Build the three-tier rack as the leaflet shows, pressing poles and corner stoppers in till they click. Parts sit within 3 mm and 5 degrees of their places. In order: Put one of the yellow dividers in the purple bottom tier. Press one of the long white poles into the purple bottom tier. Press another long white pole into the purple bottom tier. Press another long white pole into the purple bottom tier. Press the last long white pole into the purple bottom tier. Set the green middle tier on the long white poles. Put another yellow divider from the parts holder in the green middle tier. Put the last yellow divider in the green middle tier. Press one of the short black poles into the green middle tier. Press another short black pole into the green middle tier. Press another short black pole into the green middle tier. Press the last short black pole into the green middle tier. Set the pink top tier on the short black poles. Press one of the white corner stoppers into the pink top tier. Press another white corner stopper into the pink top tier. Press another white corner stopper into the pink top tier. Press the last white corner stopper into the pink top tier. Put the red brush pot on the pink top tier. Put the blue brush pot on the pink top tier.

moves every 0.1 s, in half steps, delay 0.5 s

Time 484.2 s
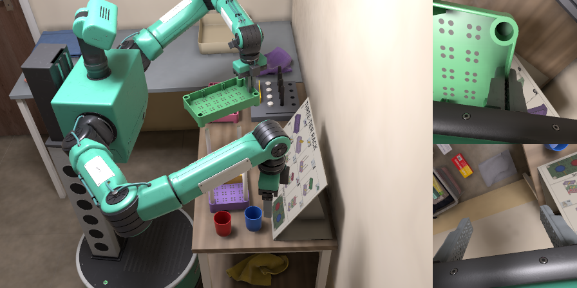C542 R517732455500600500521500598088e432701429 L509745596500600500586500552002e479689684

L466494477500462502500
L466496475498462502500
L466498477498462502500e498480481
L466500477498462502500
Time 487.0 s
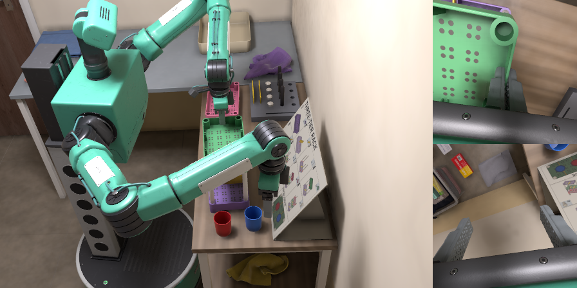C542 R517733455500600500521500598088e432702429 L484765576500600499495501600002e483679664

L498500502500500500529
hold
hold
hold
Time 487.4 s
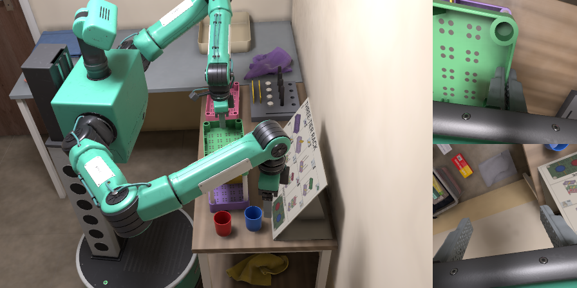C542 R517733455500600500521500598088e432702429 L484767576500600499495501600002e483680664

L498490502
L498474502
L499450506500496500500e484476509
L502424513500492500500e474466519
L506416530500486500494
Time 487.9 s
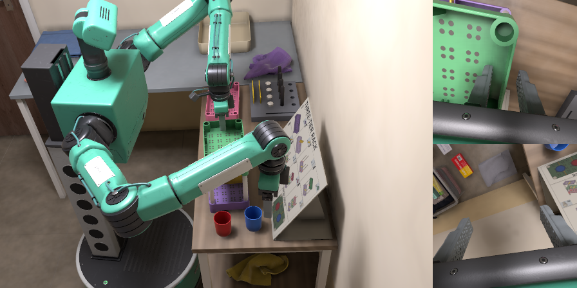C542 R517733455500600500521500598088e432702429 L484767575500600500495500600031e483680664

L515428558500478500500
L523454580500470500500
L527478589500464500500e460506578
L525494589500462500500e461512572
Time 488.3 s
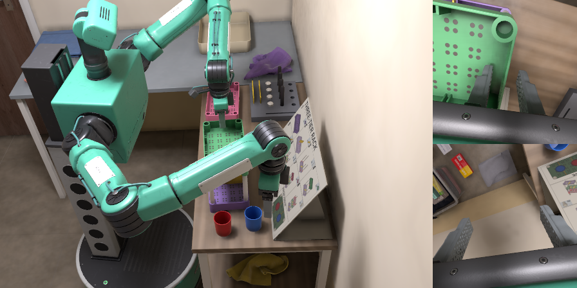C542 R517733455500600500521500598088e432701429 L484760576500600500493500600031e480675666

L526504587500462500500e464518568
L526510587500462500500
L526514587502462502500
L526516587502462500500
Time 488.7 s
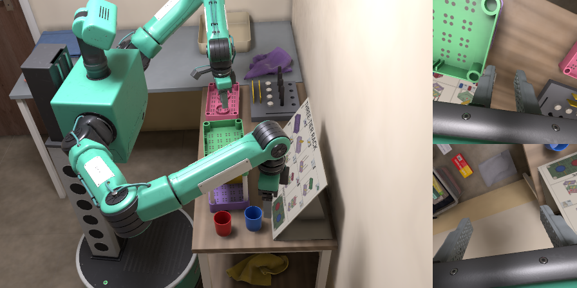C542 R517732455500600500521500598088e432701429 L489748590500600499473501596025e472674681

L526520587500462500500e467530555
L526522587500462500500e465530552
L526524587500462500500e469546553
L526526585502462500500e476560552
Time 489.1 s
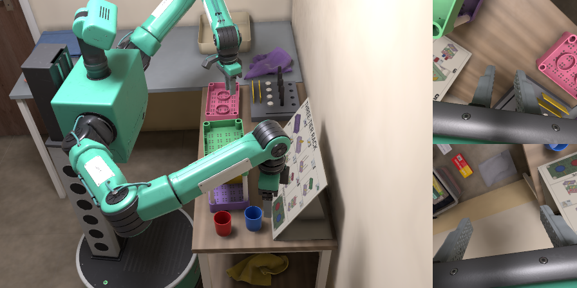C542 R517732455500600500521500598088e432701429 L494749606500600499451501587025e464679696

L526528585502462500500
L526530585502464500500e473556544
L526534587500464500500e472560541
L526540587500462500500
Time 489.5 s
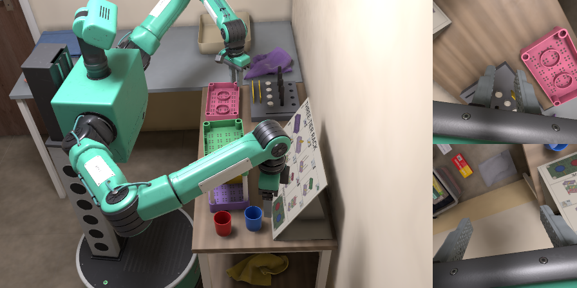C542 R517732455500600500521500598088e432701429 L500753624499600499429500570025e456687708

L526546587502462498500
L526552585502462498500e474552528
L525558582500464500500
L524570576500466500500
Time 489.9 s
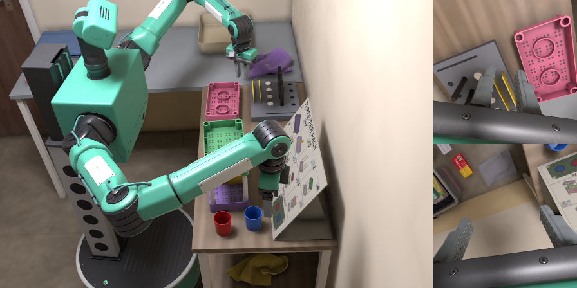C542 R517732456500600500521500598088e432701429 L506761643499600499411499546025e450699718

L522580565500472498500
L515584550502478498500e497538507
L508580532502486500500e504530503
L503566517500492500500
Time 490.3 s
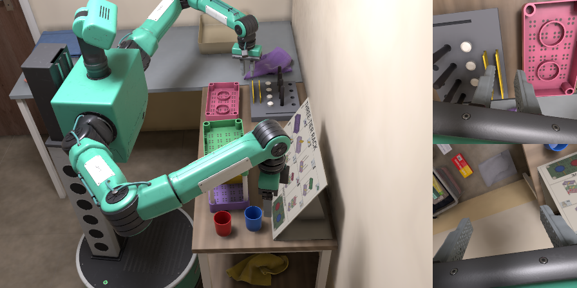C542 R517732456500600500521500598088e432701429 L512772661499600499402499520025e444710724

L501544504
L500522500500498498500
hold
hold
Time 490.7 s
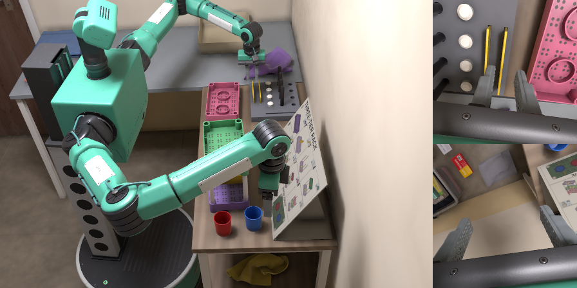C542 R517732456500600500521500598088e432701429 L516787671499600500400499504025e442717726

hold
hold
L496508499
L496518499
